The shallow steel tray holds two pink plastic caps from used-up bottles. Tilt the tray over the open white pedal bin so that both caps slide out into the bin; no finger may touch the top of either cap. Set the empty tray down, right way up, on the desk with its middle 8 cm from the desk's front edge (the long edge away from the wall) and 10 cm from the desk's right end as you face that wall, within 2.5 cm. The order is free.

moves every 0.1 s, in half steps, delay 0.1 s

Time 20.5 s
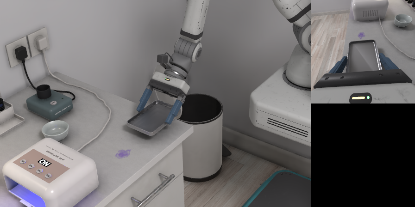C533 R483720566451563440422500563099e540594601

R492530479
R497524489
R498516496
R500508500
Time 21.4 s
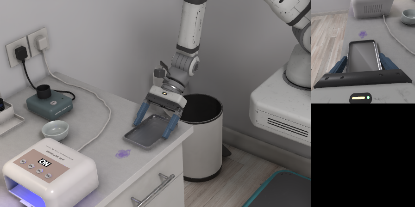C533 R481727561451562439422500563099e533600597

hold
hold
R503492500
R506476505
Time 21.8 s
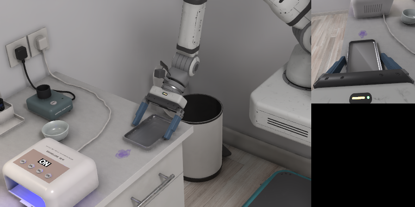C533 R481727561451562439422500563110e533601597

R512458514
R518444522
R522438529
R527436533
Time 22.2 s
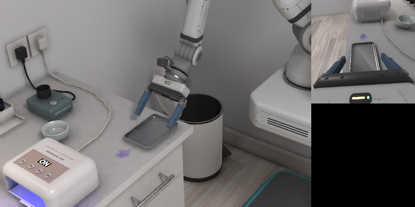C533 R484718564451562439422500563110e540594599

R528444534
R524456530
R516472521
R506486508
